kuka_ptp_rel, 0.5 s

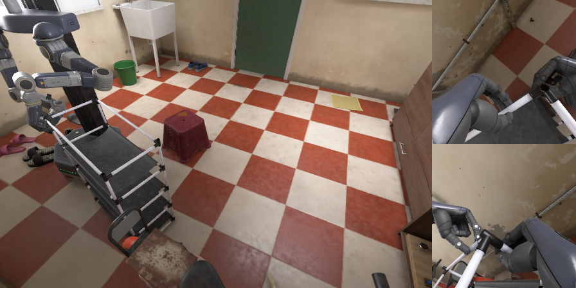R joints -42 11 -45 72 92 56 12, 330 255 695, 39 92 -1, 92 -39 0, 0, tips 16 46 122, 24 49 125, 5 39 120, -10 43 56, -22 42 51. L joints 77 70 -83 111 74 -95 6, 359 310 747, -44 17 -88, -80 37 48, 7, tips 15 -35 124, 24 -57 126, 6 -57 125, -10 -43 56, -22 -42 51. Torso joints 391. Base. Camera 935 1320 1392, -71 -20 -67, -29 96 1

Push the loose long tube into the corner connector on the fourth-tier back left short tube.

R: PTP_REL {A1 -0.23, A2 0.57, A3 0.05, A4 -0.54, A5 0.34, A6 0.05, A7 0.13}
R: SET_thumb({thumb_x 0.0, thumb_y -1.0, thumb_z 0.1})
L: PTP_REL {A1 -0.09, A2 -0.13, A3 -0.09, A4 0.53, A5 -0.12, A6 -0.11, A7 0.59}
L: GRIP(0.0)
